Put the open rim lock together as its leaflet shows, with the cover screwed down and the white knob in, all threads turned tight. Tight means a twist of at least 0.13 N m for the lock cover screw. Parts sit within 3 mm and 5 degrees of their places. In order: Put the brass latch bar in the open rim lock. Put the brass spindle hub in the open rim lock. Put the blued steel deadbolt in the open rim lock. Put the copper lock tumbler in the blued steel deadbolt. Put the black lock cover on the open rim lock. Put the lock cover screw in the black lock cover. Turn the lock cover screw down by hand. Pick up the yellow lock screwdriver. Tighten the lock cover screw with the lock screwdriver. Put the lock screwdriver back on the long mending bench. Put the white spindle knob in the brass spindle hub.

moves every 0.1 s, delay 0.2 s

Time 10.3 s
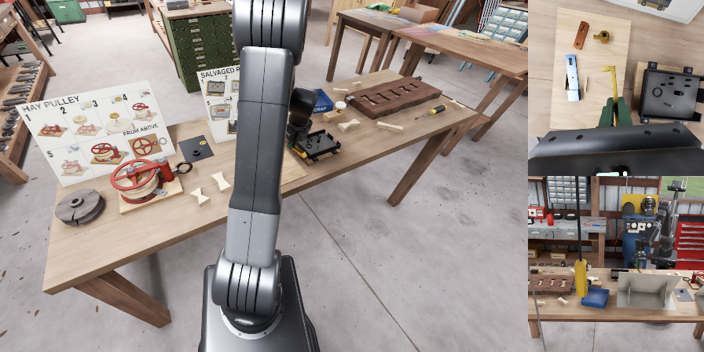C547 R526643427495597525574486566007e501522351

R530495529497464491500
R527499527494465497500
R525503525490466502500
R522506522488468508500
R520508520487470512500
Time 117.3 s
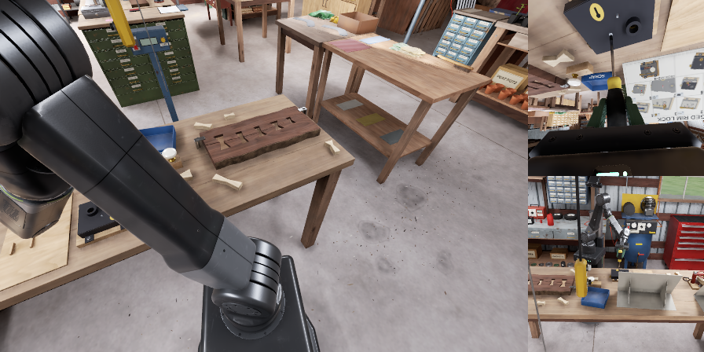C547 R370613364484561577402500479032e444515302

R501500500
R501501500
R501501500
R501501500
R501501500
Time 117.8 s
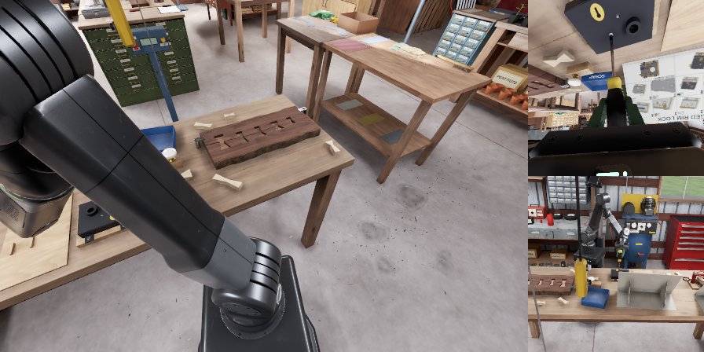C547 R371612364484562577402500479032e445515302

R501501500
R501501500
R501501500
hold
hold
R501501501500506500500
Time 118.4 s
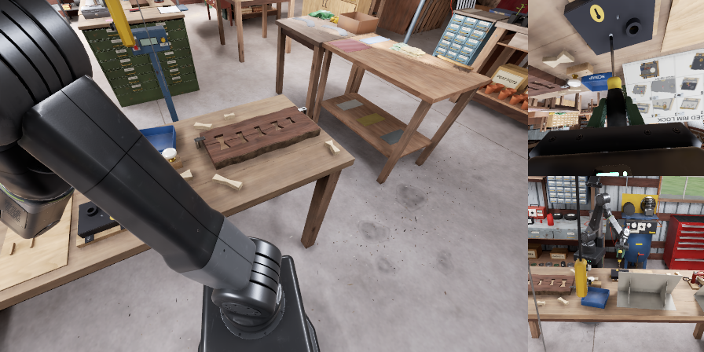C547 R370613364484561577402500479032e444515302

R502501501500512500500
R502501500500515500500
R502501500500515501500
R502501500500515501500
R502501500500515501500
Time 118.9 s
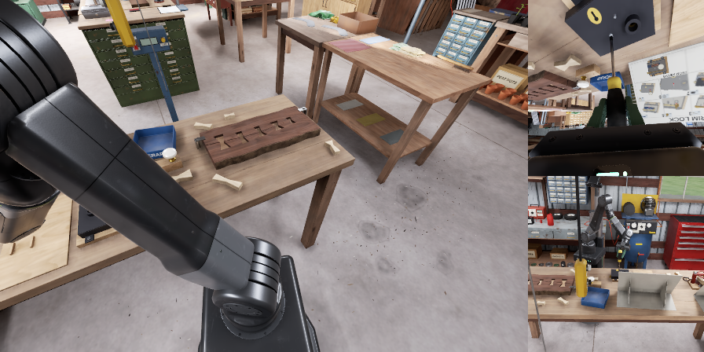C547 R371613364497561579400501496032e440517301

R502501500500516501500
R502501500500516500500
R502501500500515500500
R503501500500515501500
R503501500500516501500
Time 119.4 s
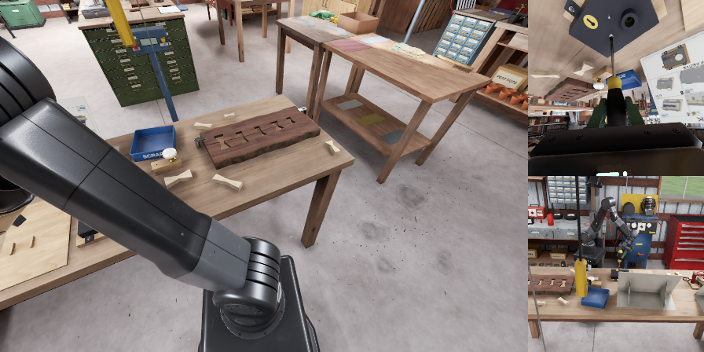C547 R371613364519562576403501523032e432522301

R503501500501516500500
R502501500501516500500
R502501500500515500500
R502501500500510501500
hold
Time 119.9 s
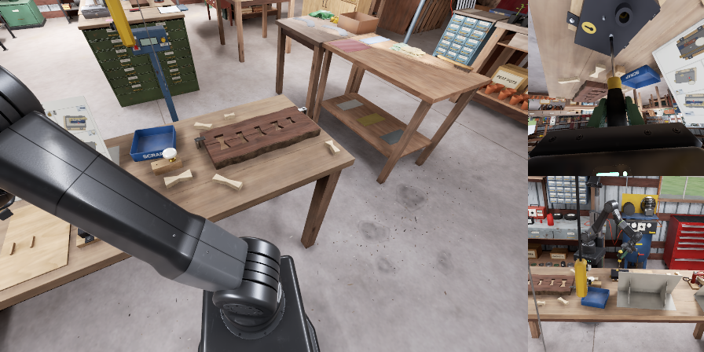C547 R372613364538562569412501548032e424528302

R502499500501500501500
R501495501500497500500
R501490501
R502484500
R501484499
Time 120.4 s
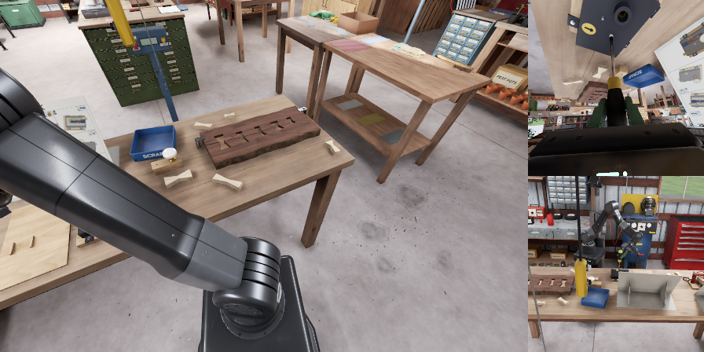C547 R372612364540562568413501550032e423529303

R500484500
R501490500
hold
hold
hold
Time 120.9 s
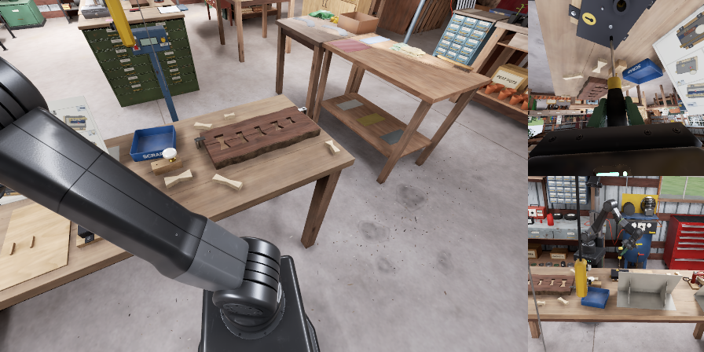C547 R372606364540562568413501550032e426526302

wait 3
R509494503
R518489507500500501500
R531488513498501504500
R542491517496501507500
R549494520494502509500
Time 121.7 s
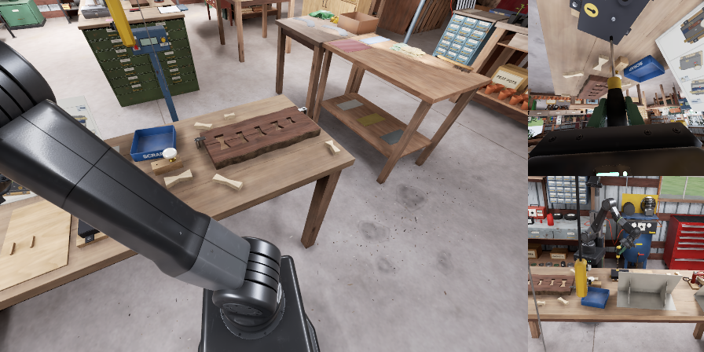C547 R377603366539562568413500550032e430524303

R552496521494502510500
R553497521493502510500
R553497520493502510500
R552497520493503510500
R552498521493503510500
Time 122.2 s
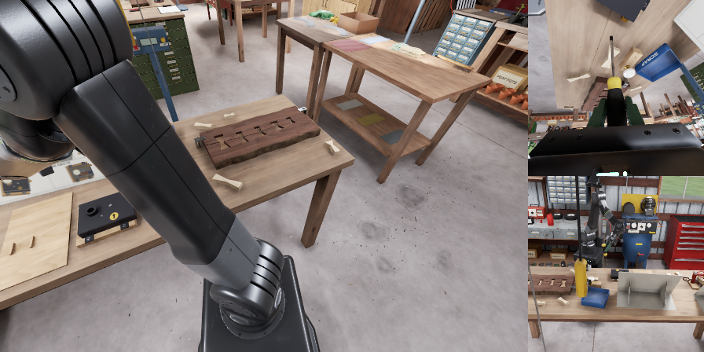C547 R404601377529576559416490554032e454512305

R553499521493503510500
R553501520492503510500
R552505520492503511500
R552509520492504511500
R552511520491504511500
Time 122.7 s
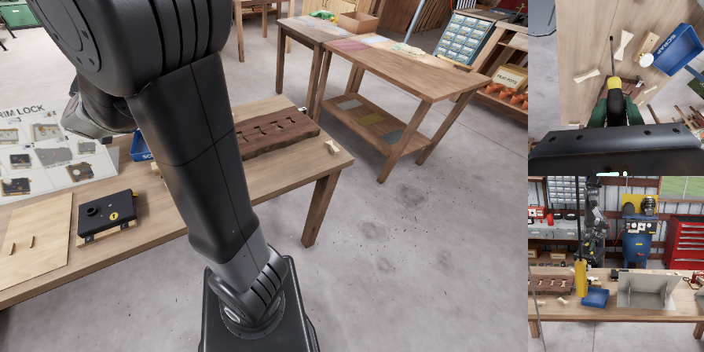C547 R432601388515588545422483560032e476506303

R550513520490504511500
R550514520490504511500
R550514520490504510500
R550513520490504510500
R550513520489504510500
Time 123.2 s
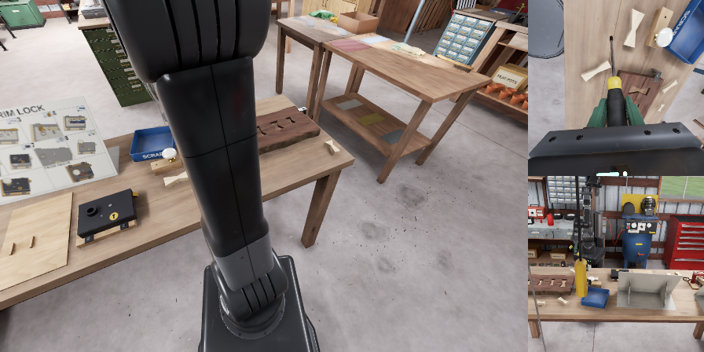C547 R459608399497596528431478569032e483505305

R550514519489504510500
R549515519489504510500
R549517518489504510500
R549519518489504509500
R548521518489504509500
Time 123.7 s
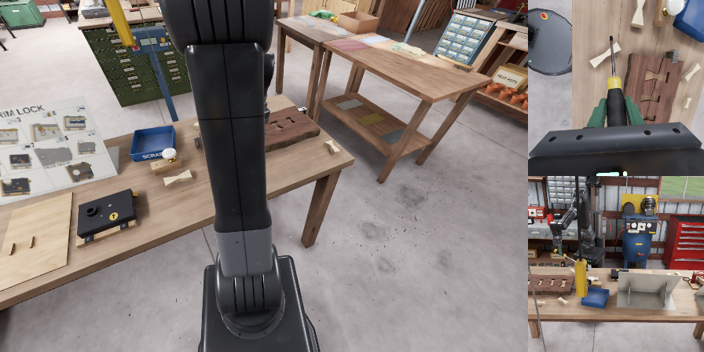C547 R486616410479597509441480578032e487509324

R546522518489504509500
R546523518489504508500
R547523517489504508500
R547523517489504508500
R545523517489503508500
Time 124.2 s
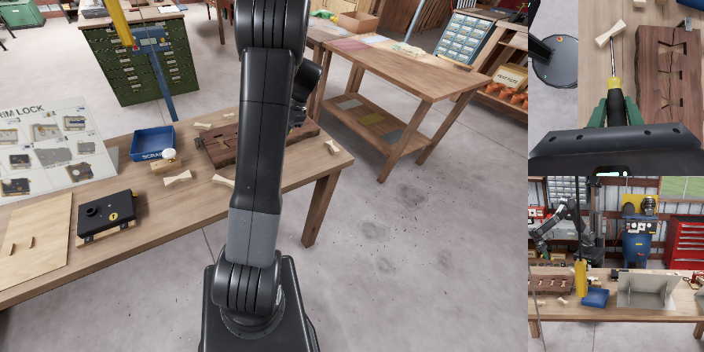C547 R512629420463592491450488586032e501522351

R540527516490503507500
R535532513492503506500
R524537508494502504500
R514539504496501502500
R506536502
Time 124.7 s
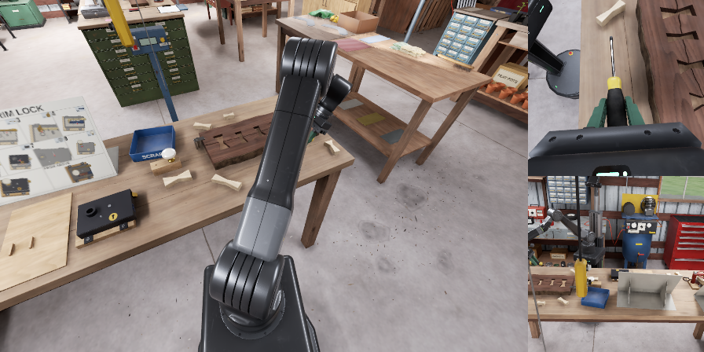C547 R534644429450583477456498590032e519546372

R503530501500500500500
R501521500
R500515499
R499507499
hold
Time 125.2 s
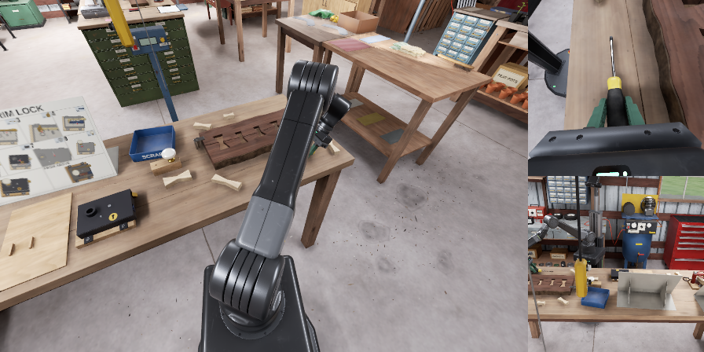C547 R537661430449582475456500590032e525559380

hold
R499500499500500500512
hold
hold
hold
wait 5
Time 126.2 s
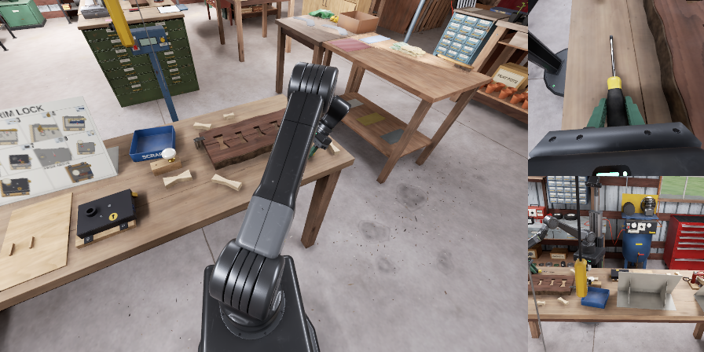C547 R538662430448582475456500590036e525561380

hold
R499494499
R499484499
R499472499
R499463499
R499458499
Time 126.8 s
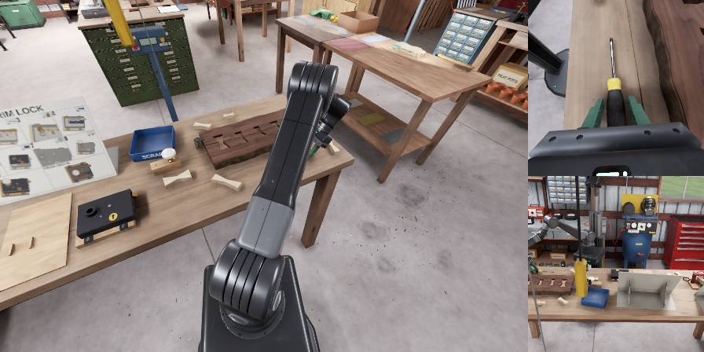C547 R537659430448582475456500590044e525559379

R499456499
R492460498502502497530
R478468498506506491500
R463478498510510484500
R452490498513514480500
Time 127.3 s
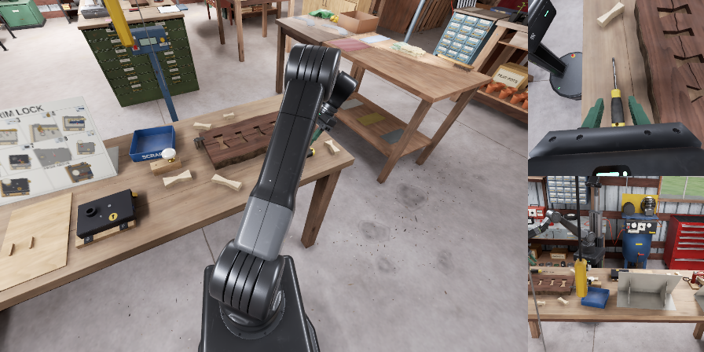C547 R536638430450583477457499590044e521547372

R447497498516516479500
R446498498517517480500
R446497498516517483500
R445497498514516487500
R444498497511515492500
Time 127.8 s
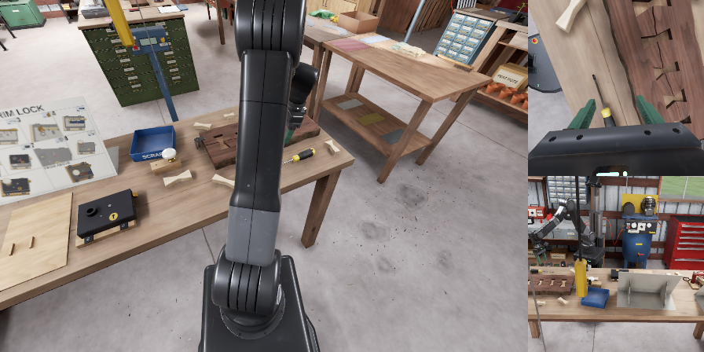C547 R512633430480598509480487597074e498523352

R443498495508515498500
R442498494505514502500
R441499493502514505500
R441500493500513508500
R441500493498513509500
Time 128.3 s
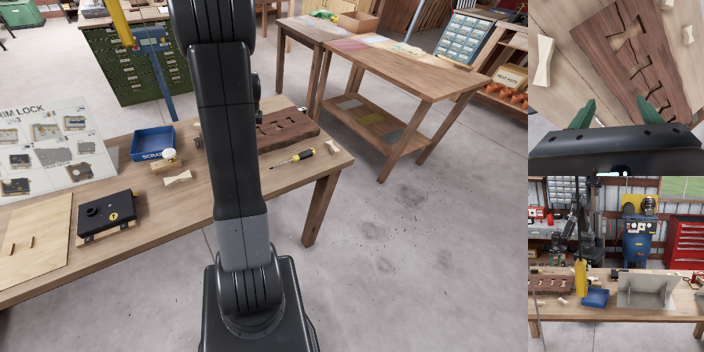C547 R481632428497596529505471596074e480516340

R440500493497513510500
R440501492497513510500
R441500492496513510500
R440500492495512511500
R440501492495512511500
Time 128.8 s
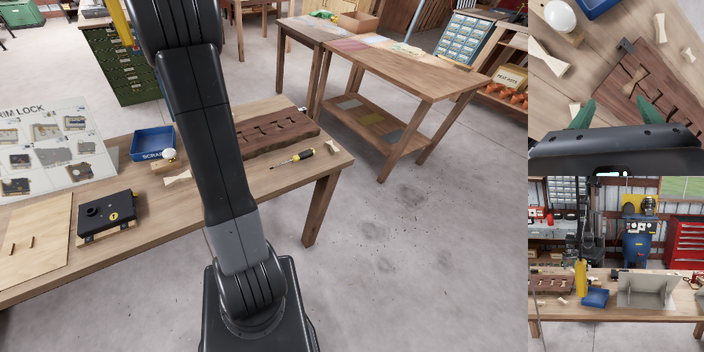C547 R448632425490595528533477591074e469517338

R440501492494512510500
R444502493494512510500
R450505494495511509500
R463508495496508506500
R480512497498504504500
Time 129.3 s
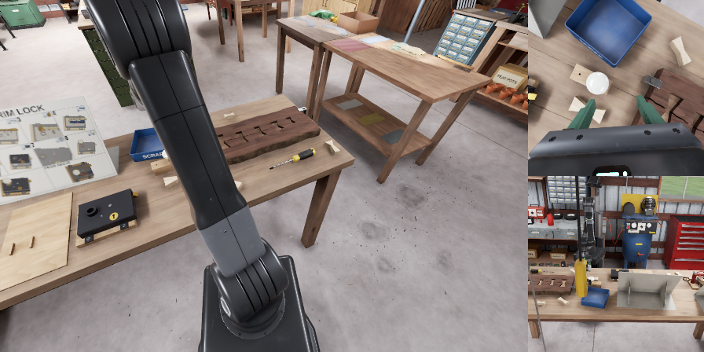C547 R416633421479595522556493582074e457521340

R494511498
R500505499
hold
hold
hold
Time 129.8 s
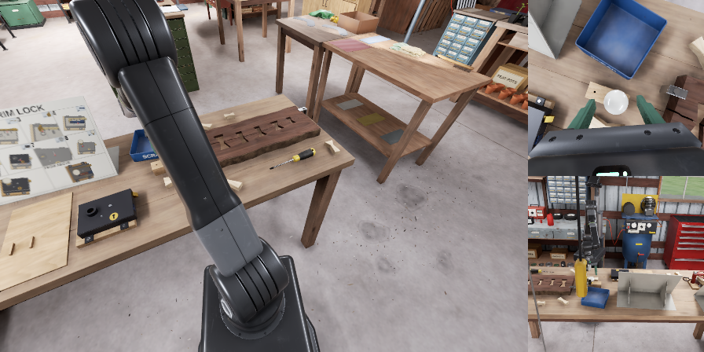C547 R405638419474594521563500578074e451525342

hold
R502499499
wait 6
R500506499
R499513499
R500518499
R501517499
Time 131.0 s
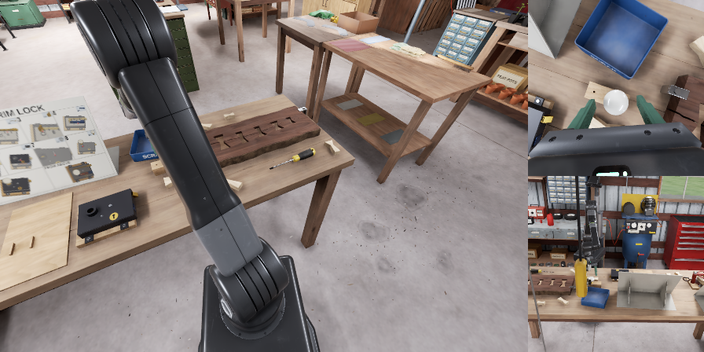C547 R405640420474594521563500578074e451525342

R501515499500500500500
R501513498
R501507499
hold
hold
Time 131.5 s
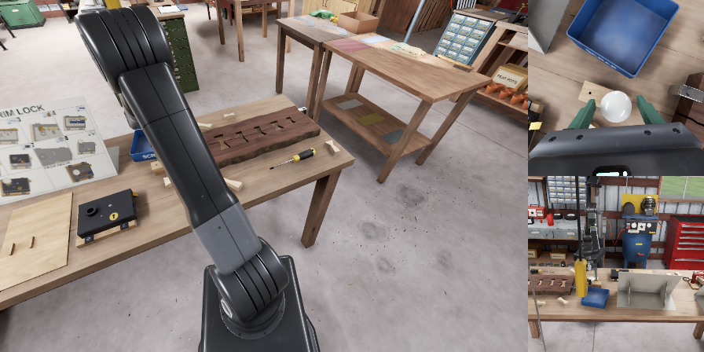C547 R405649419474594521563500578074e448529346

R501499499500500500460
R501499499500500500460
R501499499500500500460
hold
R501499499500500500460
R501499499500500500490
R501499499500500500490
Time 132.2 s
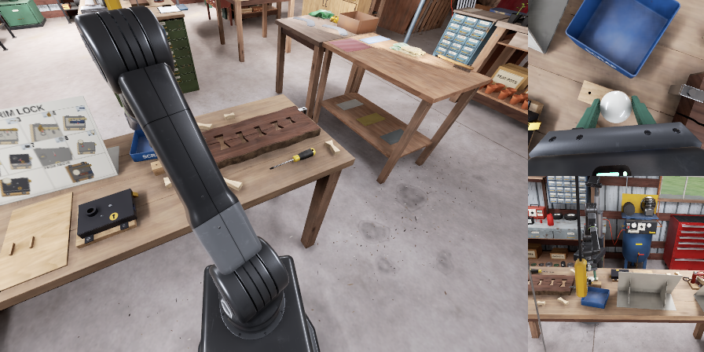C547 R405649419474594520562500578053e448529346

R501499499500500500490
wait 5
R501490499
R501480499
R501473499
R500470497
R495468492
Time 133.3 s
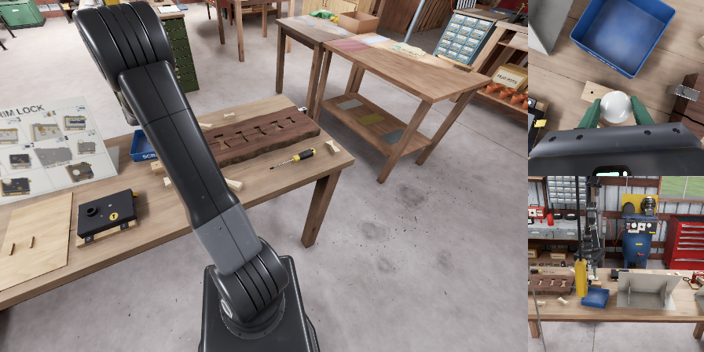C547 R405644419475595520563500578052e449527345

R490468485501500500500
R481475473501500499500
R474483462501500498500
R469491455501500498500
R467495452
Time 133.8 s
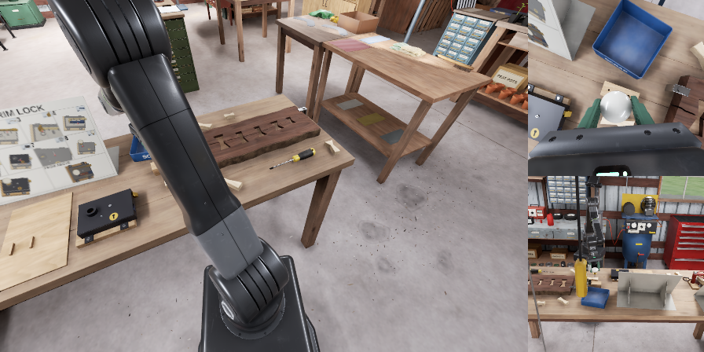C547 R398630410476595521563499578052e452521335

R467498451499500501500
R467498451498500502500
R466499452498500502500
R466500451
R467501451499499501500
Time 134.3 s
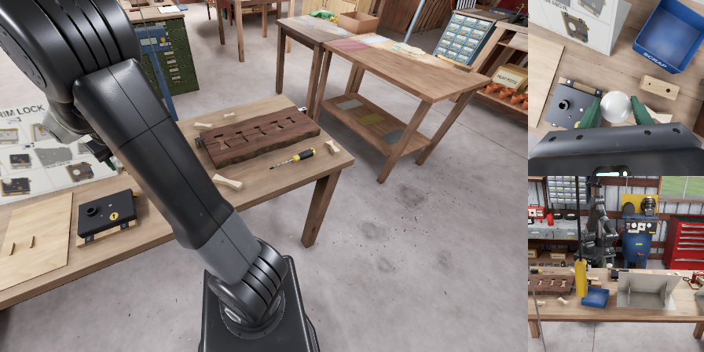C547 R380628385476595521563499578052e447518321

R468502453
R470504457500500501500
R474507464
R485511477
R494514490
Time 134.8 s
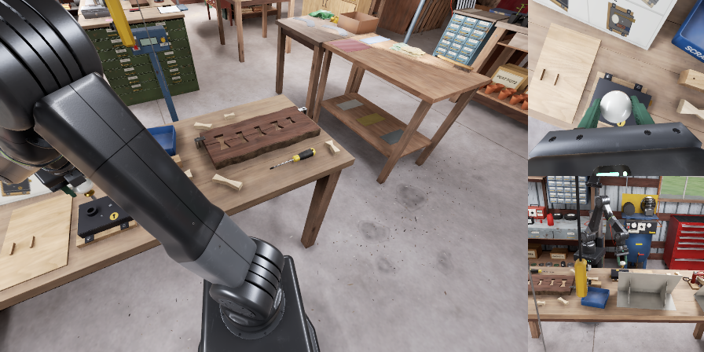C547 R362630360475595520563500578052e440518311

R500509498
R501502500
hold
hold
hold
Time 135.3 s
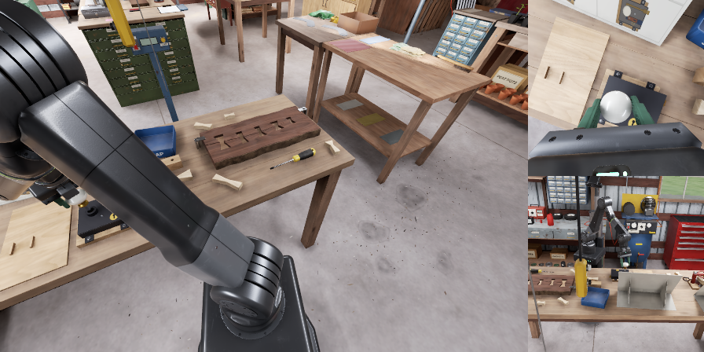C547 R359635356475595520563500578052e436521309

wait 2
R501503500
R501507500
R501510500
R502510500
R502510500
R501509500
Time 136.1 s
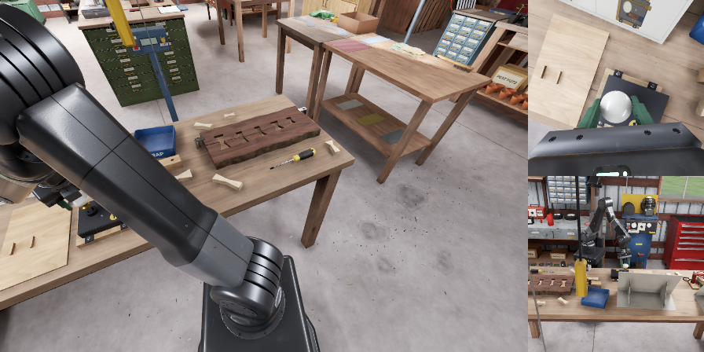C547 R359638356475595520563500578052e434522310

R501509500
R501508500
R501505500500500501500
hold
hold
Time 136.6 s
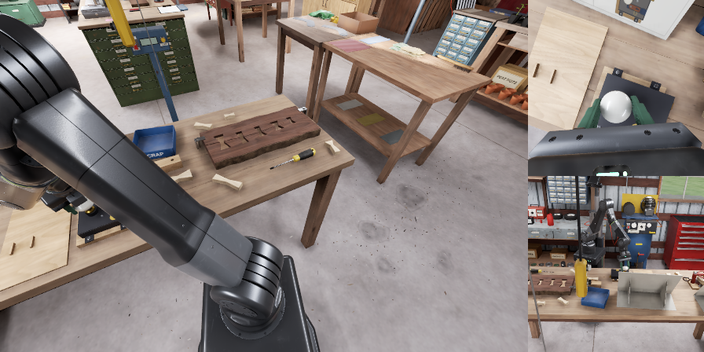C547 R359644356475595520563500578052e431524311

hold
R501500499500500500516
hold
hold
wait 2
R501499500
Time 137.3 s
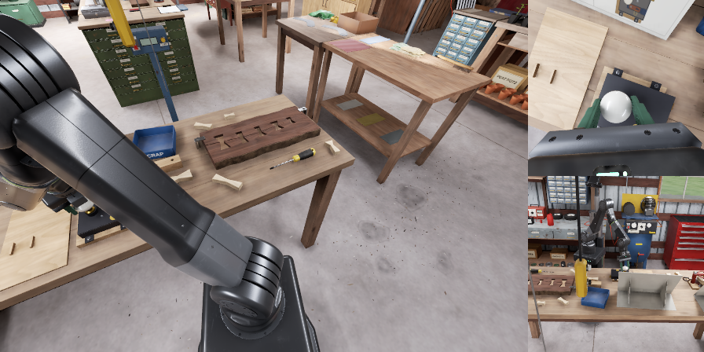C547 R359644356474594520563500578056e431524311

R501494500
R501486500
R504477499
R509470496
R515465492498499501540
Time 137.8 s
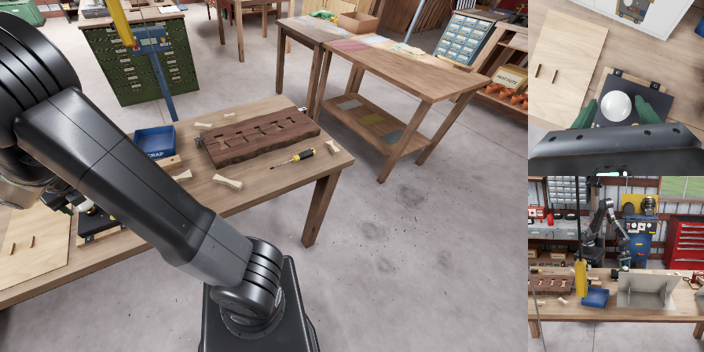C547 R359641356474594520563500578068e433523310

R522464489497499501540
R526466488497500501540
R526469487497500501540
R521474489497499501538
R515482493
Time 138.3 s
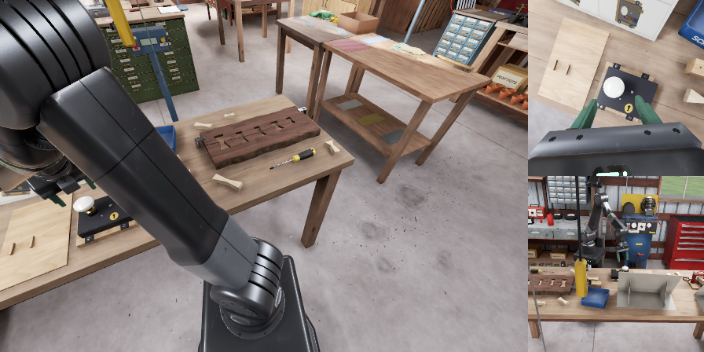C547 R368624352472595517562504578072e449514306

R509490496499500500500
hold
R502499500
hold
R501499500
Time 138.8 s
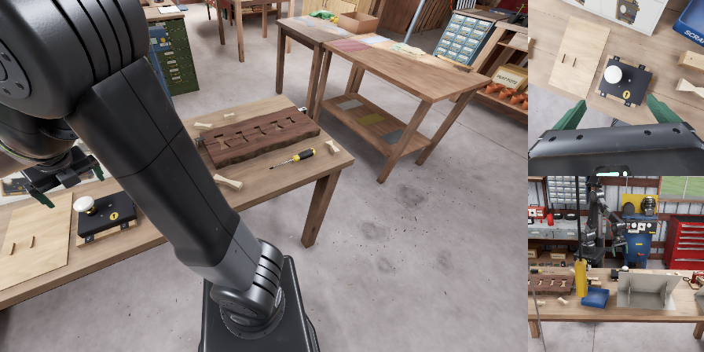C547 R374615348471595514561507579110e459509303

hold
hold
hold
hold
hold
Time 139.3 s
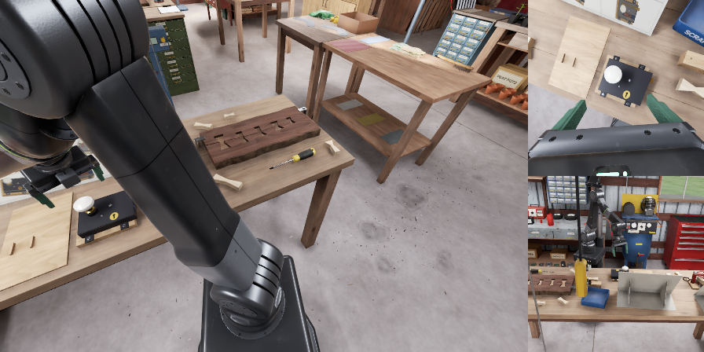C547 R374615348471595514561507579110e459510303

hold
hold
hold
hold
hold
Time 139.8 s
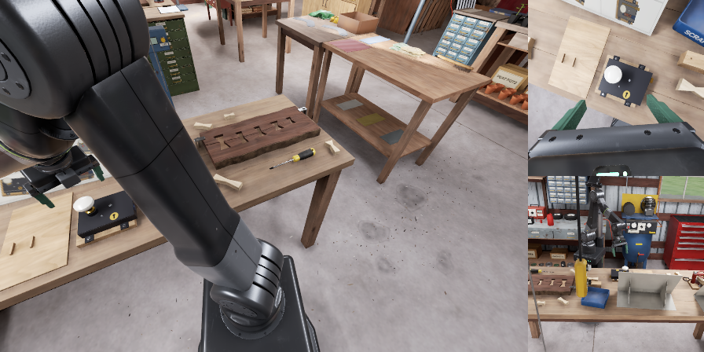C547 R374615348471595514561507579110e459510303

done
